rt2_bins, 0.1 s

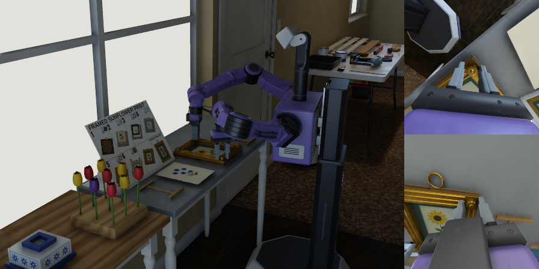R 546 -16 45, 0 0 -100, 17 -99 0, 34. L 346 193 46, 0 0 -100, 84 54 0, 34. Base. Camera -247 2170 881, 31 -89 -34, -94 -33 0

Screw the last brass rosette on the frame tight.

0 128 128 128 128 128 128 163 128 128 128 128 128 128 163 128 128 128
